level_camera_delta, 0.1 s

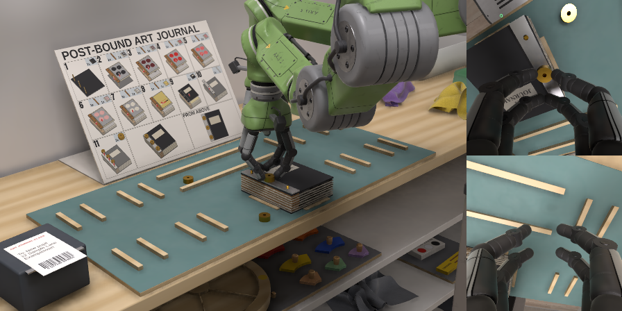R 61 541 1485, 0 100 0, 53 0 85, 32, tips 19 -24 147, 18 24 146, -18 24 146, -18 -24 147. L 55 558 1277, 0 100 0, -97 0 -24, 16, tips 18 16 146, 18 -16 146, -18 -6 143, -18 8 143. Base. Camera 626, -1 38 92, 100 2 0

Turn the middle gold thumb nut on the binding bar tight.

R500500500500500500499t500500500i500500500m500500500r500500500 L509501502500557500486t500490496i500513495m500503498r500497498 B500500500
